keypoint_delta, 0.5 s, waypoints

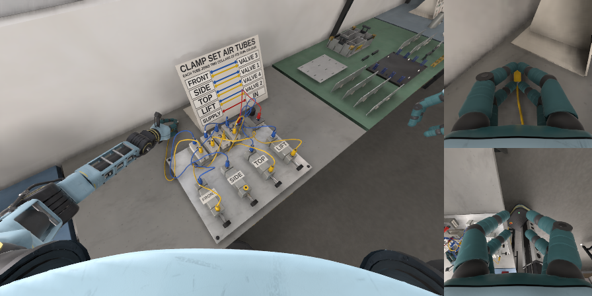R 554 365 307, -12 99 -8, 54 0 -84, 25, tips 19 -20 131, 19 21 131, -19 20 131, -19 -21 131. L -229 623 529, 32 48 82, 93 0 -36, 0, tips 19 5 132, 19 -7 133, -19 -10 132, -19 8 132. Base. Head 2 57. Camera 651, 0 84 54, 100 0 0

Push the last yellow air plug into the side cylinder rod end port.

R500500501502501496497501504i500500500r500500500 L500473500499501500499501500t500483492i500524488m500523488r500477489 B500500500
